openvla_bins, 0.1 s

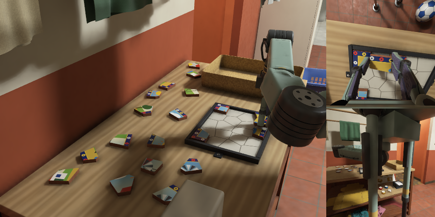R 333 27 1038, 0 88 47, -35 44 -83, 55. Base. Camera 560, 0 -88 -47

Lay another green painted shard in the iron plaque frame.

128 128 128 130 129 128 105 128 128 128
